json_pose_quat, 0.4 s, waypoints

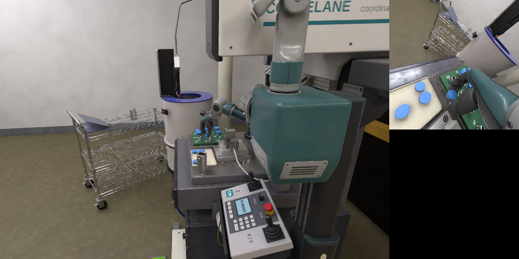R 196 -675 103, -1 1 -100, 54 -84 -1, 19, tips 15 30 124, 24 63 126, 6 65 125, -10 41 57, -22 41 52. Base. Camera 293 559 610, -2 -93 -36, -100 3 -3
{"arm": {"position": [0.196, -0.675, 0.103], "rotation": [0.006, -0.960, -0.280, 0.002], "gripper": 0.019, "thumb": [0.015, 0.030, 0.124], "index": [0.024, 0.063, 0.126], "middle": [0.006, 0.065, 0.125], "ring": [-0.010, 0.041, 0.057], "little": [-0.022, 0.041, 0.052]}, "base": [0.000, 0.000, 0.000]}

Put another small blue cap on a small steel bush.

{"arm": {"position": [0.125, -0.738, 0.102], "rotation": [0.001, -0.924, -0.384, 0.002], "gripper": 0.004, "thumb": [0.016, 0.041, 0.121], "index": [0.023, 0.057, 0.124], "middle": [0.006, 0.060, 0.123], "ring": [-0.010, 0.044, 0.055], "little": [-0.022, 0.042, 0.051]}}
